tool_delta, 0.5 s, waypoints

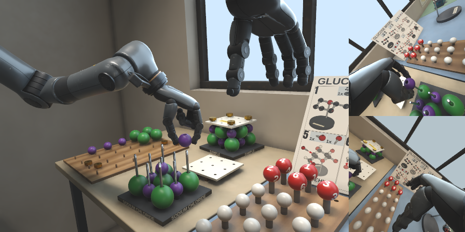R 127 37 380, 0 100 0, 80 0 60, 96, tips 17 -13 122, 29 106 123, 6 107 125, -18 107 121. L 13 177 581, 0 100 0, -100 0 -9, 15, tips 16 -24 123, 25 -67 125, 6 -45 63, -14 -43 56. Base. Camera 329, -2 20 98, 100 8 0

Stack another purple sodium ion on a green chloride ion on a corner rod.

R500500500 L500499510500501500485t501494499i499507498m500500501r500500501 B500500500
